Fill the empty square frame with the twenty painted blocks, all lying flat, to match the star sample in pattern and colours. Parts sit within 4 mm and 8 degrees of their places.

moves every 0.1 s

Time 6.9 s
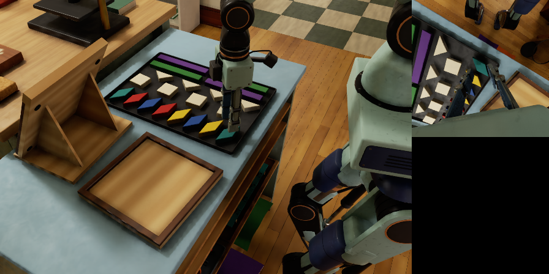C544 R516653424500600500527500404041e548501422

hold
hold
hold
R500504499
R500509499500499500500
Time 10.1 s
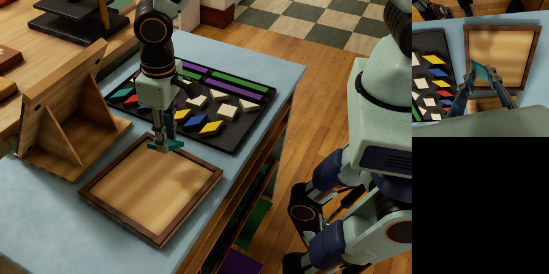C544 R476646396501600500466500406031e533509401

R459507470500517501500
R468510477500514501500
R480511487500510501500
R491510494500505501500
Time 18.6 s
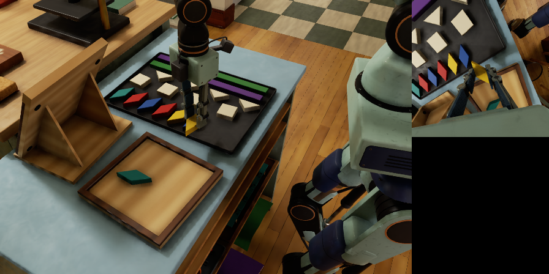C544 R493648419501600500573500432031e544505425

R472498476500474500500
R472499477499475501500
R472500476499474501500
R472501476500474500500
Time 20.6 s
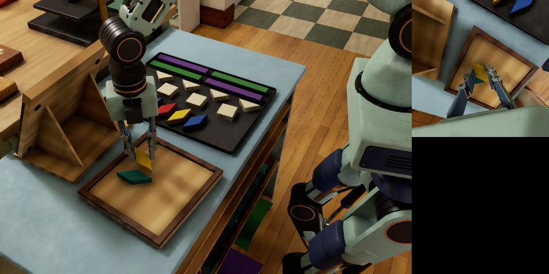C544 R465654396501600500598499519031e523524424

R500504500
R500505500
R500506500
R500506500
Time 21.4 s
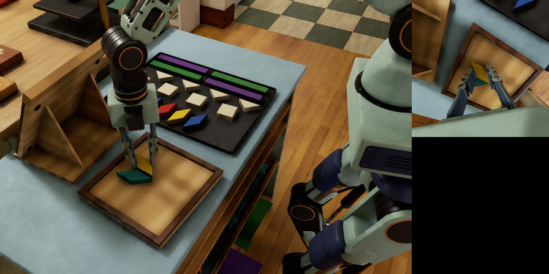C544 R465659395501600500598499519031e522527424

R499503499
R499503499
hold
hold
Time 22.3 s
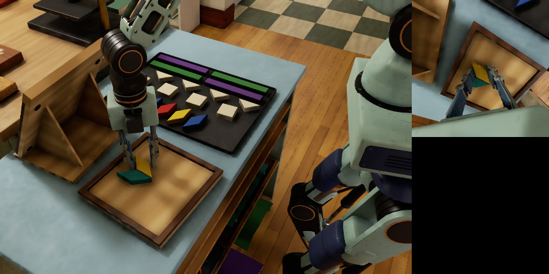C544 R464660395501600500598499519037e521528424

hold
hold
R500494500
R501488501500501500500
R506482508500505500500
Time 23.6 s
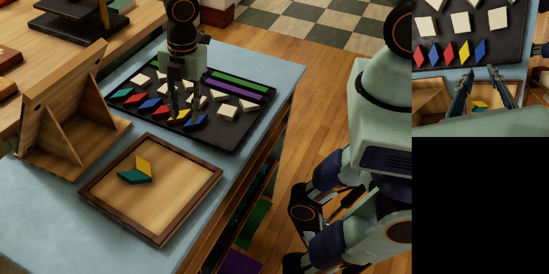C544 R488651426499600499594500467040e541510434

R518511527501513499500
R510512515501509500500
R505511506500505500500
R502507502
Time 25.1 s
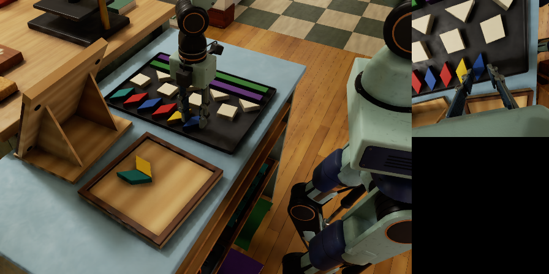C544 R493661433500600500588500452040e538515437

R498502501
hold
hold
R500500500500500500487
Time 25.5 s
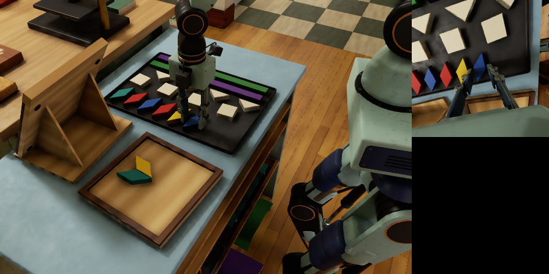C544 R493662434500600500588500452040e537515437

hold
hold
hold
hold
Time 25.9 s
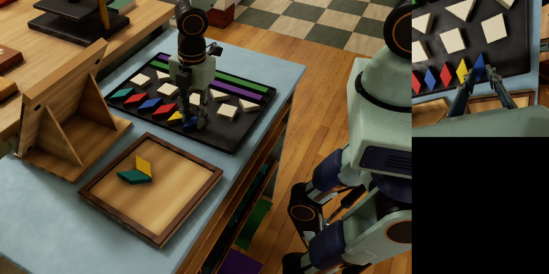C544 R493662434500600500588500452031e537515437

hold
R500493500
R500486499
R496478492500501500500
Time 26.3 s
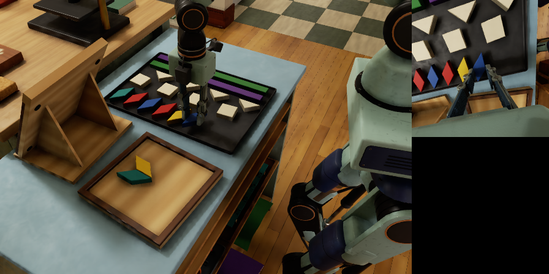C544 R492658433500600500588500452031e539513436

R491473483
R483475469500502499500
R476482456e492497481
R472490448500502500500
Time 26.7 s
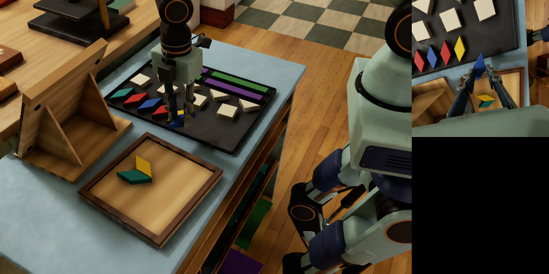C544 R484648418500600500587500450031e540509429

R471496446500502500500
R471499445499502500500
R471500447499502500500
R472502448499503501500
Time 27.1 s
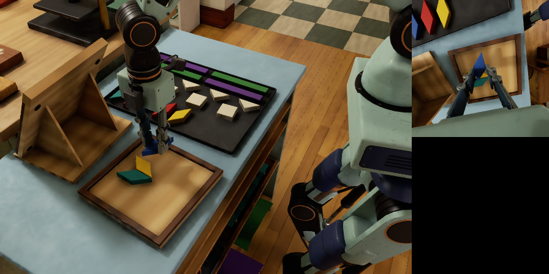C544 R471648394501600500585499447031e530514418

R473504449
R477507456500501501500
R482509467500501500500
R489510480
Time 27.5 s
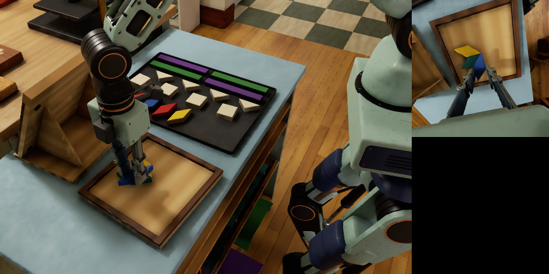C544 R462651377502600500583499445031e521522407

R495510491499501501500
R498507498
R499503500
hold
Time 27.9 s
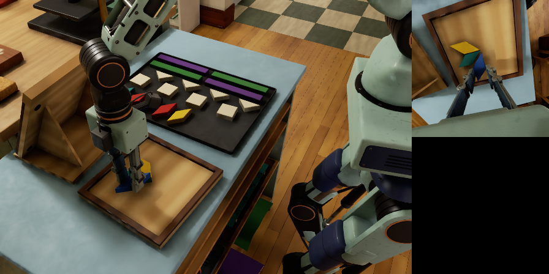C544 R461654376501600499583499444031e520524405

R500500500
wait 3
R500501500
R500503500501500500500
R501505500
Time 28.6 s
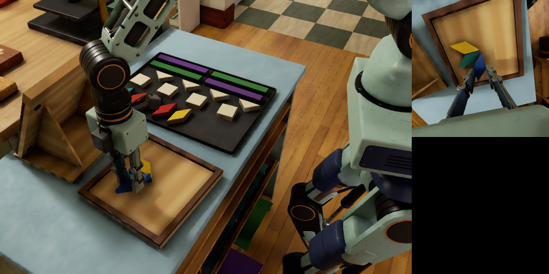C544 R461655376501600500583499444031e519525405

R501506500
R500506501
R500506500
R500505500
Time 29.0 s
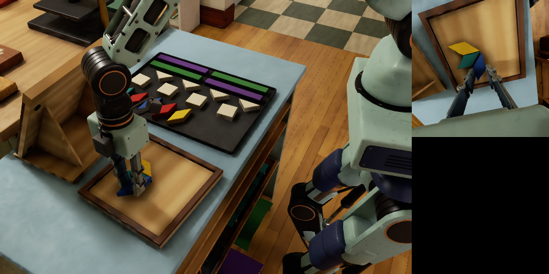C544 R461657376501600500583499444031e518526405

R500505500
R499505501
R499505502
R500504502
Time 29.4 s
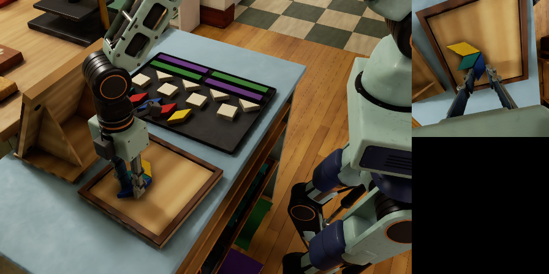C544 R461659376501600500583500444031e518528404

R500502501
R500501500
hold
hold
R500500500500500500515
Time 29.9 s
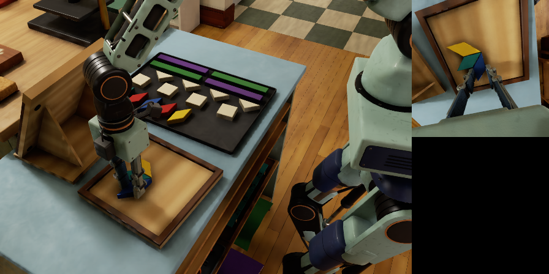C544 R461660376501600500583500444031e517528405

R500500500500500500506
hold
hold
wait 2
R500494500
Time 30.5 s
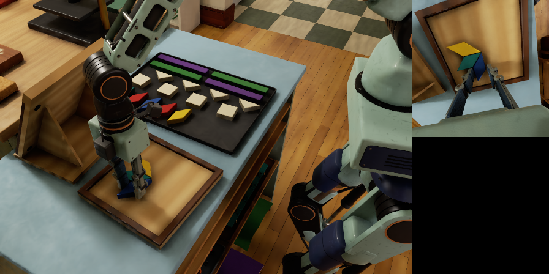C544 R461660376501600500583500444037e517528405

R501487503
R502482514500499500500
R504481527500498500503
R506485542500498500503
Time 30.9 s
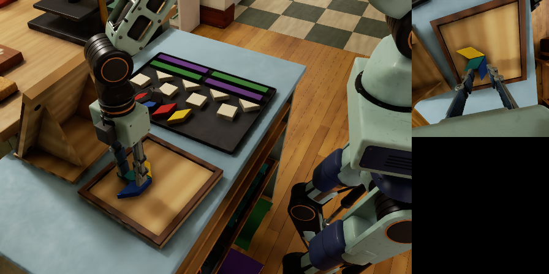C544 R462653382500600500584500446040e521523409

R508490554500498500496
R509495560
R509498561500498500500
R508500561500497500500
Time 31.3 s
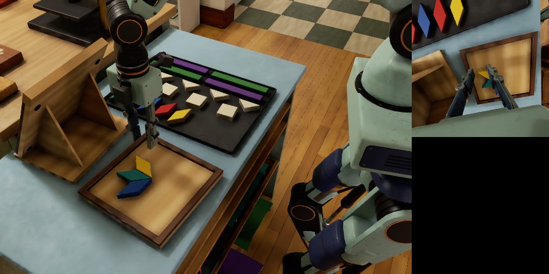C544 R465650408500600500585500448036e528518423

R508501561
R509503560500498499500
R509504558501498499500
R507507550501498500500e509508527
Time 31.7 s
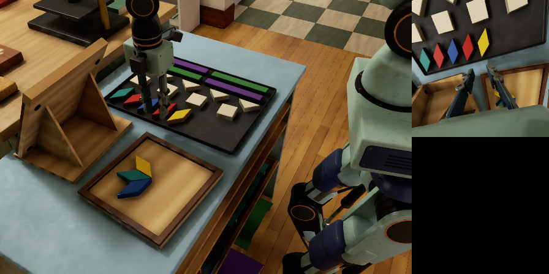C544 R469651434500600500587499451036e533519437

R505510538
R504512525
R501510511
R500507503501499500500
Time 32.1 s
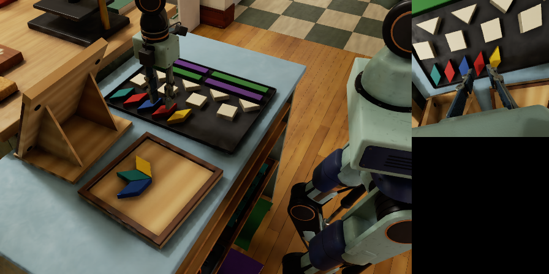C544 R471655446500600500588500452036e534523444

R500503501
hold
R500500500
hold
hold
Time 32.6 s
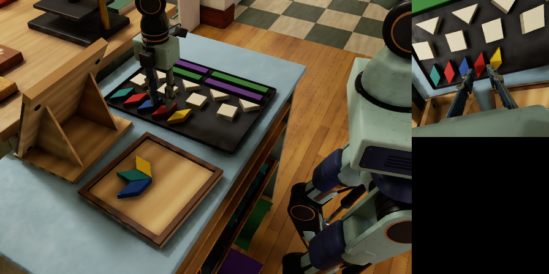C544 R471656446500600500588500453036e534524443

hold
R500503500
R500506499499501500500
R499509499
R499511500500501500500
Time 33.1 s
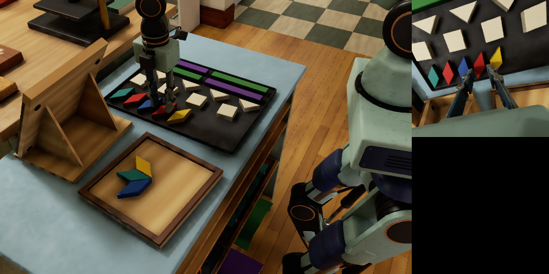C544 R471659446500600500588500452036e533525444

R500510500
R500507500
R500503500
R500502500
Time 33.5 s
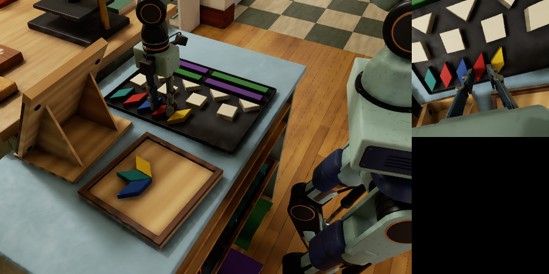C544 R471662446500600500587500451036e531527444

hold
R500500500500500500491
hold
hold
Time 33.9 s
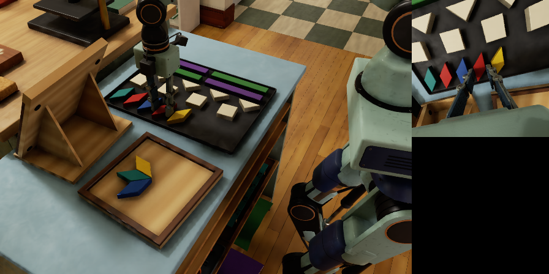C544 R471662446500600500587500451032e531527444

hold
hold
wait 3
R500494500
R500487498
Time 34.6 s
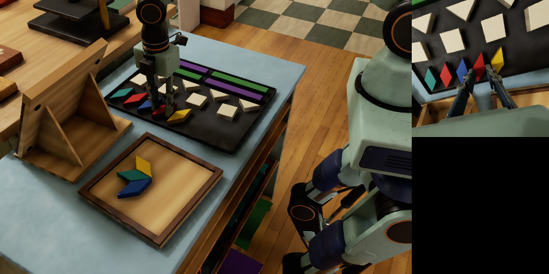C544 R471661446500600500587500451031e532527444

R500479493500497500500
R501475484500493499500
R500476469500490499500
R499481454500487499500
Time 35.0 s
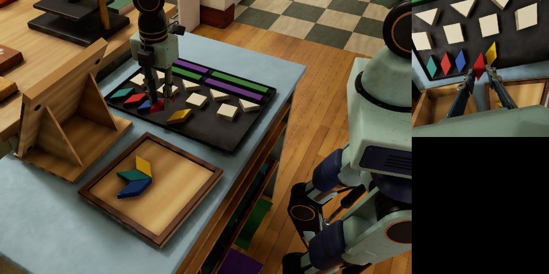C544 R471651438500600500591500460031e535520440

R499489446500486500500
R499493443500485500500
R500497442500485500500
R500499442499485499500
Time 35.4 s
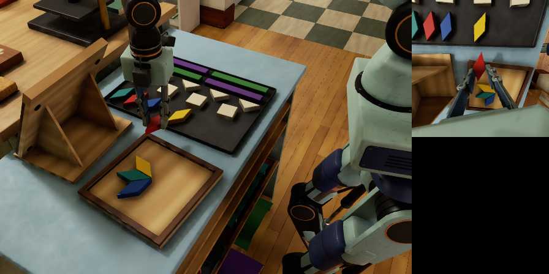C544 R470647413500600501598500481031e532516429

R499500442499486500500
R499502443499486500500
R500503442500485500500
R499504446500486500500
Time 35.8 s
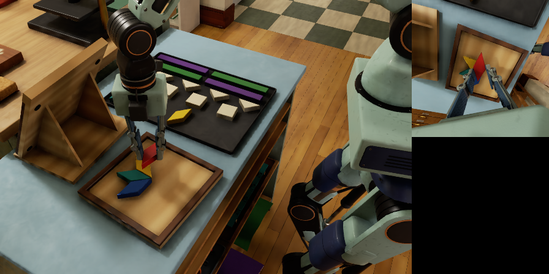C544 R470648388501600500600499504031e527518418

R499507455499488500500
R500510465499491500500
R499510479499494501500
R500509491500496501500
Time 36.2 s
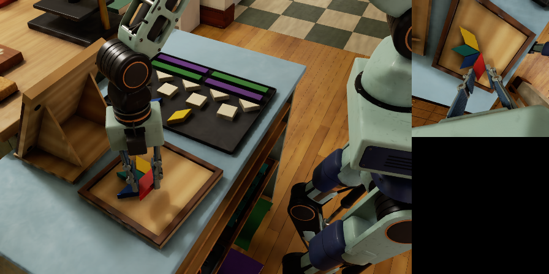C544 R470652372501600500598499518031e522522410

R500506497
R500503499
R500501500
hold
hold
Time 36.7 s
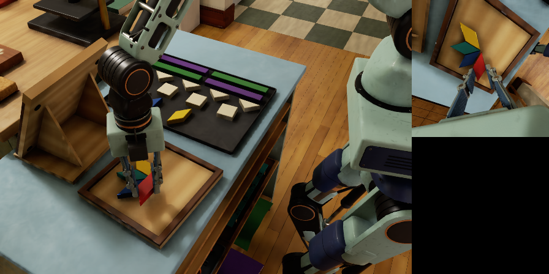C544 R470654371500600500598500520031e521523410

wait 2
R500501500
R500503500
R500505500
R500506500
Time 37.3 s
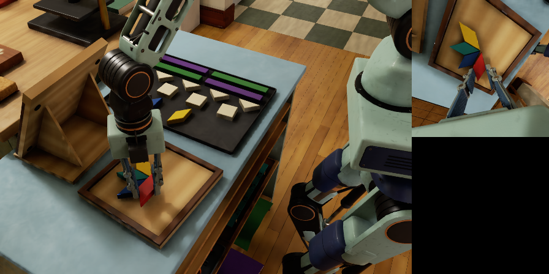C544 R470655371500600500598500520031e521524410

R500505500
R500505500
R500506500
R499506500
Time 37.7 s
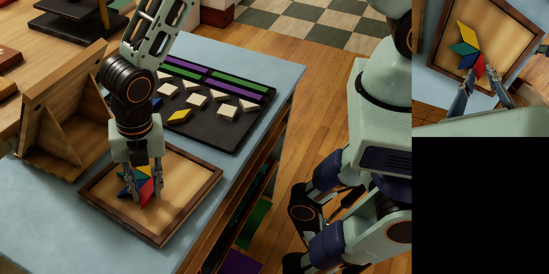C544 R470658371500600500598500520031e520525409

R499505500
R499504501
R499503501
R499502500
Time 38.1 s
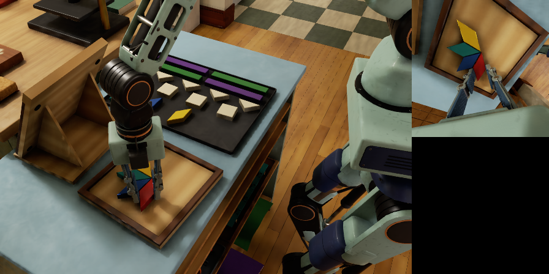C544 R469660372500600500598500520031e519526409

R499501500
hold
hold
R500500500500500500514
R500500500500500500506
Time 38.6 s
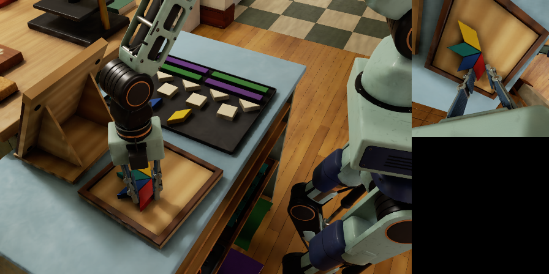C544 R469660372500600500598500520031e519527409

hold
hold
hold
hold
R500493500
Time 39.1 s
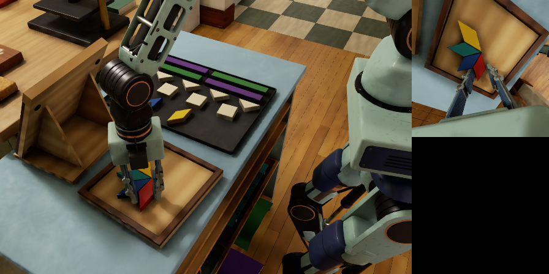C544 R469660372500600500598500520037e519527409

R501486503500501500500e505493508
R503482515500505500500e510488514
R506482530500509499507e515483517
R509486544500513499500e518482522
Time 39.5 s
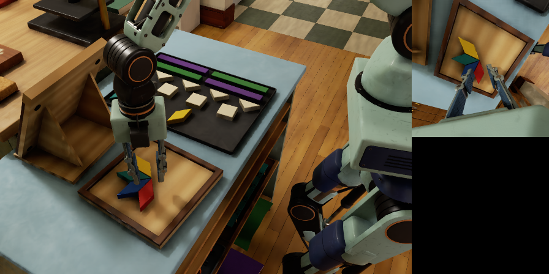C544 R471652381500600500599500510042e523521414

R511491555500515500500
R512495562500516500500
R512498562500517500500
R512500561500517500500
